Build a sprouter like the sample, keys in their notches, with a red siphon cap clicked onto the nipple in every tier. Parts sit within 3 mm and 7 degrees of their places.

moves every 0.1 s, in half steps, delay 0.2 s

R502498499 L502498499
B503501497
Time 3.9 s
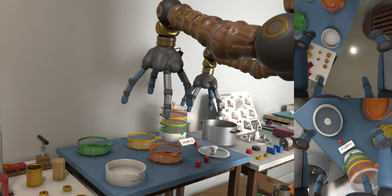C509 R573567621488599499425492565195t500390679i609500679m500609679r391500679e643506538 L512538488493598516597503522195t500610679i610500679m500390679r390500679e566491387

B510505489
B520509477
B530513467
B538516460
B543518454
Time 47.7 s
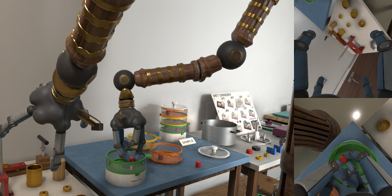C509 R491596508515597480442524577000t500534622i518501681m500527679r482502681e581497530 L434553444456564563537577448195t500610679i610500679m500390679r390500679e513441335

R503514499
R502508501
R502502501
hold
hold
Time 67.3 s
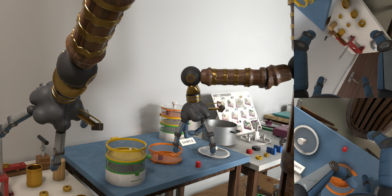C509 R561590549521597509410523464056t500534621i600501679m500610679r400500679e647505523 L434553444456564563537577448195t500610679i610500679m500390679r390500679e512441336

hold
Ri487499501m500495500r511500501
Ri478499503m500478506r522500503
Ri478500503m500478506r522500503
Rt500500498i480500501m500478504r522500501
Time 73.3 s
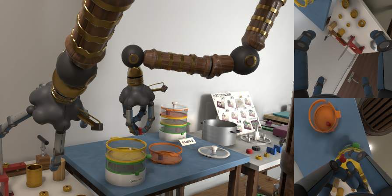C509 R493572524512597522457525413000t500535621i518500681m500528679r482499680e588500525 L434553444456564563537577448195t500610679i610500679m500390679r390500679e512441335

R493514496
hold
hold
hold
R503510502499500502500
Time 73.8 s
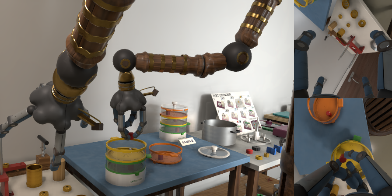C509 R489575522510597522461525411000t500534621i518500681m500528679r482499680e585499524 L435553444456564563537577448195t500610679i610500679m500390679r390500679e513441335

R503522502e500498493
R503532502499500502500
R503536499
R504534500
R503526499
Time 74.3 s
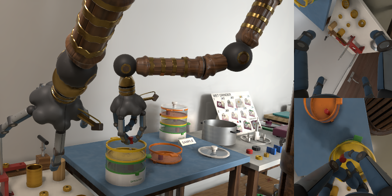C509 R489582522510597522461524411000t500535621i518500681m500528679r482499680e585499523 L434553444456564563537577448195t500610679i610500679m500390679r390500679e513441335

R503520499
R502516501
R502512501
R502508501
hold
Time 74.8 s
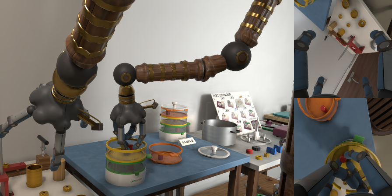C509 R489588522510597522461524411000t500535621i518500681m500528679r482499680e583498523 L434553444456564563537577448195t500610679i610500679m500390679r390500679e513441335

R504500500
hold
hold
Ri507500501r491500501
Ri509500500r491500500
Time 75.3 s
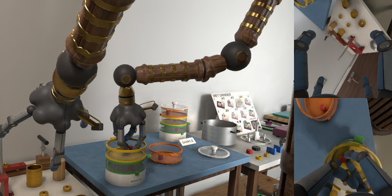C509 R489589522509597522461524411000t500535621i518500681m500528679r482499680e584498523 L434553444456564563537577448195t500610679i610500679m500390679r390500679e513441335

Ri509500500r491500500
Ri507500500r492500500
Ri502500499r497500499
Rr500500499
Ri500500499
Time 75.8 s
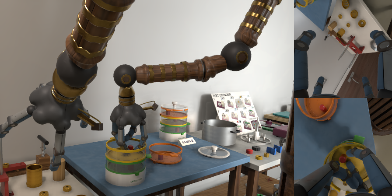C509 R489589522509597522461524411000t500535621i527500680m500528679r472499679e584498523 L434553444456564563537577448195t500610679i610500679m500390679r390500679e513441335

hold
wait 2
R505486503486500508500
R506476506471500513500
R507474509469500514500
R505478508475500511500
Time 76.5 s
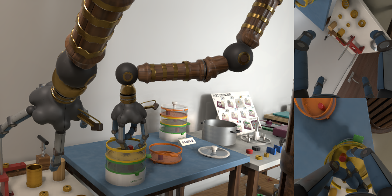C509 R489587522505599511460512409000t500534621i527500680m500528679r472499679e589501525 L434553444456564563537577448195t500610679i610500679m500390679r390500679e513441335

R502488504487500506500
hold
hold
hold
Ri491500500r509501500
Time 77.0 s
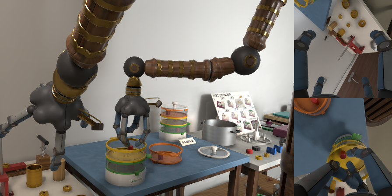C509 R489584523500600500459500409000t500535621i527500680m500528679r472499679e593502527 L434553444456564563537577448195t500610679i610500679m500390679r390500679e513441335

hold
Ri491500500r509500500
Ri488500497r511500498
Ri487500495r512500496
Ri487500495r514500495
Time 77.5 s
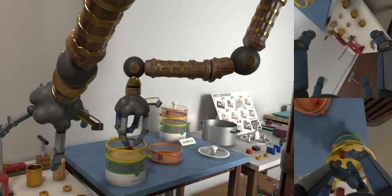C509 R489584523500600500459500409000t500535621i516500679m500528679r483500679e594502527 L434553444456564563537577448195t500610679i610500679m500390679r390500679e513441335

hold
R504498500499500502500i495500498r506500497
hold
hold
R502498501
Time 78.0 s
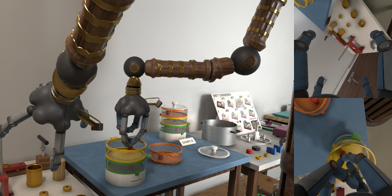C509 R489584523499600500459499409000t500534621i508500677m500528679r492500677e594502527 L434553444456564563537577448195t500610679i610500679m500390679r390500679e513441335

hold
R502500501
R500508500501500498500
R500516500
R501516498
R504520500498500499500i495500497
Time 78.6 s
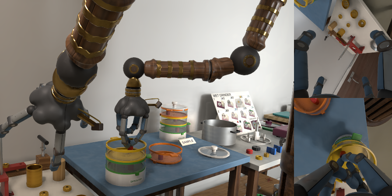C509 R489585523500600500459500409000t500535621i507500676m500528679r492500676e593502527 L434553444456564563537577448195t500610679i610500679m500390679r390500679e512441335

R506524501i496500498
R508528502i494501497
R506532501i493501497
R508536502i489501495r506501498
R508536502r509501497
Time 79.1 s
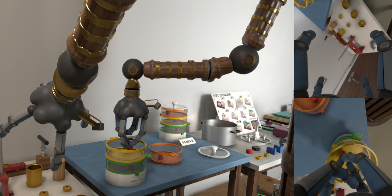C509 R488586522500600500459500409000t500534621i507499675m500528679r493499675e591501527 L435553444456564563537577448195t500610679i610500679m500390679r390500679e512441336

R509534501i490502497r507501498
R509526501r505501499
R511518502i494501498r504501499
R509510501i496501498r504501498
R509504501i497500498
R509498501
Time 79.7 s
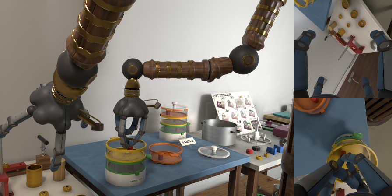C509 R488586523500600500459500409000t500535621i507500676m500528679r493500676e592502527 L434553444456564563537577448195t500610679i610500679m500390679r390500679e512441336

R507494500
R505494499
hold
R504498500
hold
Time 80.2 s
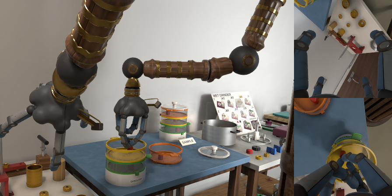C509 R489585522500600499459500409000t500535621i508500677m500528679r492500677e593502527 L434553444456564563537577448195t500610679i610500679m500390679r390500679e513441335

R503496502
R504474505
R513452513496502502500
R537454543484504507500
R564472577471504513500
R577496597465506516500
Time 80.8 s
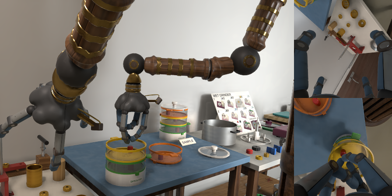C509 R491578524499600497459497409000t500534621i508500677m500528679r492500677e599503528 L434553444456564563537577448195t500610679i610500679m500390679r390500679e513441335

R582514602465506516500
R578530600465506516500
R576538596466506517500
R577542594466506517500
R578542592466506517500
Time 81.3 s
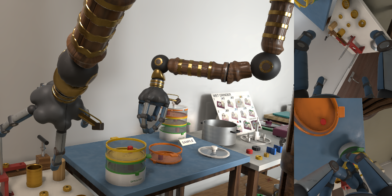C509 R510580549483593466457462418000t500535621i508500677m500528679r492500677e618507531 L435553444456564563537577448195t500610679i610500679m500390679r390500679e512441336

R572540587468506518500
R564536580474506517500
R549526559482504510500
R531516534490502506500
R514508515496502502500
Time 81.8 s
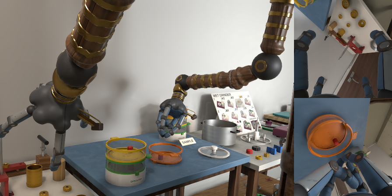C509 R528590572467575443462434435000t500534621i508500677m500528679r492500677e616506537 L434553444456564563537577448195t500610679i610500679m500390679r390500679e512441335

hold
hold
hold
hold
hold
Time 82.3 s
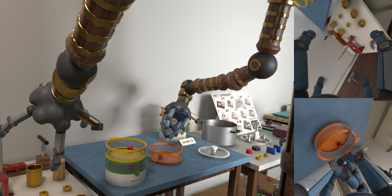C509 R530592574465573441462431438000t500535621i508500677m500528679r492500677e615506538 L434553444456564563537577448195t500610679i610500679m500390679r390500679e512441335

hold
R502500501
hold
R503500502
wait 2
Ri509500501m500509499r491500501
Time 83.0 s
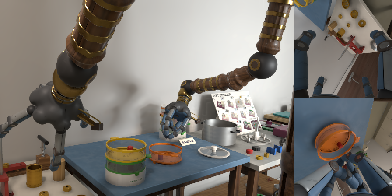C509 R530592575465573441462431438000t500535621i508500677m500528679r492500677e615506538 L434553444456564563537577448195t500610679i610500679m500390679r390500679e512441335

Rm500516503
Ri512500504m500521506r487500504
Ri518500507m500521505r482500507
Ri518500506m500521503r481500506
Ri516500504m500522502r483500504
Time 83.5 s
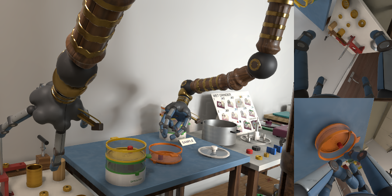C509 R530592575465573441462431438000t500534621i525500682m500552684r474500682e615506538 L434553444456564563537577448195t500610679i610500679m500390679r390500679e512441335

Ri516500503m500522501r484500503
Ri516500502m500522499r483500502
Ri516500502m500522498r483500502
Ri516500501m500522496r484500501
Ri516500500m500522495r484500500
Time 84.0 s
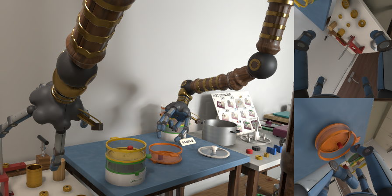C509 R530592575465573441462431438029t500535621i547500686m500583685r451500686e615506538 L434553444456564563537577448195t500610679i610500679m500390679r390500679e512441335

Ri516500500m500518496r484500500
R501500498i516500499m500512497r484500499
R499510495i516500498m500507498r485500498
R497522489i515500498r485500498
R493532484i516500497r485500497
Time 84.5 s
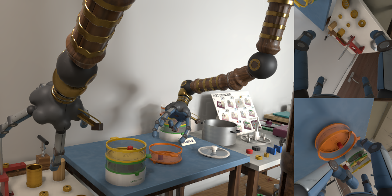C509 R530594574465573441462431438055t500535621i574500685m500609679r424500685e615506538 L434553444456564563537577448195t500610679i610500679m500390679r390500679e512441335

R491540481i516500497r485500497
R493540484i515500496r486500496
R498534492i513500496r488500496
R501526498i509500497r492500497
R502518501
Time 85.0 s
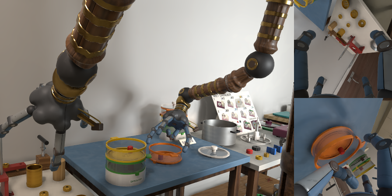C509 R528603570465572441462431438055t500535621i595500681m500610679r405500681e612505540 L434553444456564563537577448195t500610679i610500679m500390679r390500679e512441335

hold
hold
Rt500500499
hold
Rt500499500
